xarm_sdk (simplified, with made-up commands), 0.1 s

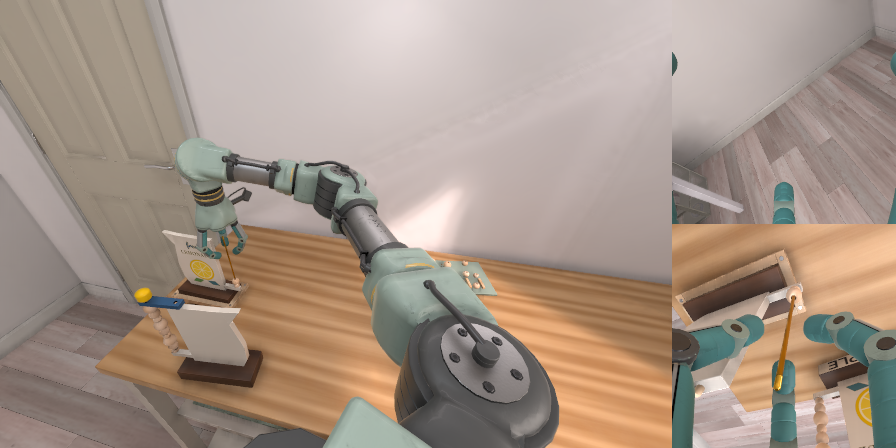R 588 -340 968, 10 -6 -99, -85 52 -12, 32, tips 0 -24 147, 21 12 147, -21 12 146. L 379 488 1233, 97 4 -25, 6 -100 4, 142, tips 0 82 147, 71 -41 147, -71 -41 147. Base. Head -56 33. Camera 74 -73 1372, 47 -70 -54, -83 -56 0
right.set_servo_cartesian([588.3, -339.8, 967.5, -173.2, -0.1, -121.3])
right.set_gripper_position(192)
right.move_thumb(0.0, -24.2, 146.6)
right.move_index(20.8, 12.1, 146.7)
right.move_middle(-20.9, 11.7, 146.2)
left.set_servo_cartesian([378.9, 487.8, 1233.3, 170.5, -75.3, 12.3])
left.set_gripper_position(850)
left.move_thumb(0.0, 82.0, 146.6)
left.move_index(71.1, -41.0, 146.5)
left.move_middle(-71.1, -41.0, 146.5)
base.move(0.0, 0.0, 0.0)
head.move(-56.0, 32.9)

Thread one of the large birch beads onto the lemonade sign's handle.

right.set_servo_cartesian([588.7, -339.8, 972.3, -173.2, -0.1, -121.3])
right.set_gripper_position(201)
right.move_thumb(0.0, -24.7, 146.6)
right.move_index(21.6, 12.8, 146.7)
right.move_middle(-21.6, 12.2, 146.1)
left.set_servo_cartesian([378.9, 487.9, 1233.3, 170.8, -75.3, 12.1])
base.move(0.0, -0.1, 0.0)
